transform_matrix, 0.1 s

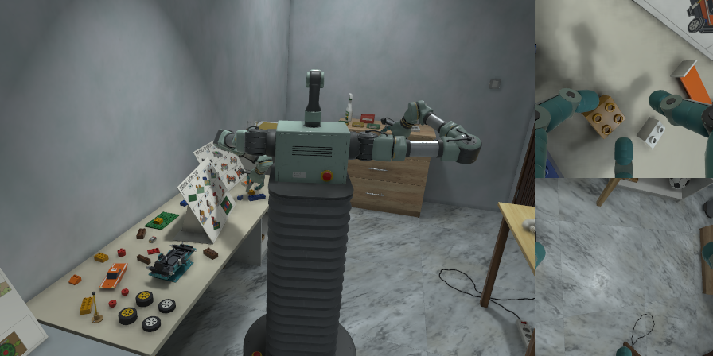R 347 -382 393, 51 30 -81, 70 -69 18, 142, tips 0 -82 147, 71 41 147, -71 41 147. L 592 301 45, 44 37 -82, 63 53 57, 51, tips 0 34 147, 29 -17 147, -29 -17 147. Base. Camera -1424 76 901, 93 6 -37, 7 -100 2
right matrix: 0.505 0.696 0.510 0.347 0.656 -0.694 0.297 -0.382 0.561 0.184 -0.807 0.393; gripper: 0.142; thumb: 0.000 -0.082 0.147; index: 0.071 0.041 0.147; middle: -0.071 0.041 0.147
left matrix: -0.642 0.629 0.439 0.592 0.767 0.526 0.368 0.301 0.000 0.573 -0.820 0.045; gripper: 0.051; thumb: 0.000 0.034 0.147; index: 0.029 -0.017 0.147; middle: -0.029 -0.017 0.147
base: 0.000 0.000 0.000

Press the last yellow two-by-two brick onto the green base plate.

right matrix: 0.505 0.696 0.511 0.347 0.656 -0.694 0.297 -0.382 0.561 0.185 -0.807 0.393
left matrix: -0.641 0.628 0.441 0.592 0.767 0.526 0.367 0.301 -0.001 0.573 -0.819 0.029; middle: -0.029 -0.016 0.146
